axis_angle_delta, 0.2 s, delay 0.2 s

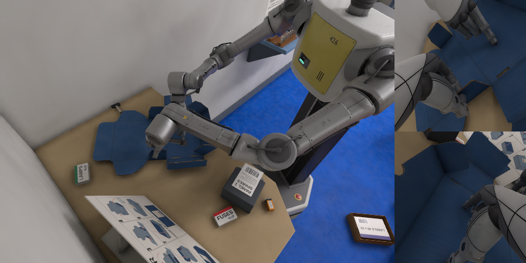R 625 -64 14, 1 -1 -100, 25 97 -1, 73, tips 9 -9 133, 17 114 134, 7 47 80, -11 44 71. L 765 50 58, 28 13 -95, 14 98 17, 0, tips 18 -43 122, 20 -57 123, 7 -47 72, -11 -43 64. Base. Camera 776 581 814, -21 -60 -77, -96 28 4

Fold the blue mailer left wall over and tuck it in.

right position: -0.3 -0.1 -1.2; rotation: 0.40 0.80 0.46 0.7; gripper: 7.0; thumb: 0.1 0.2 0.1; index: 0.3 0.3 -0.1; middle: 0.0 0.0 0.0; ring: 0.0 0.0 0.0
left position: -3.6 0.7 1.0; rotation: -0.13 -0.98 -0.15 12.9; thumb: 0.2 -2.1 -1.0; index: 0.5 2.1 -1.4; middle: 0.0 -0.1 -0.4; ring: 0.0 -0.1 -0.3
base: 0.0 0.0 0.0
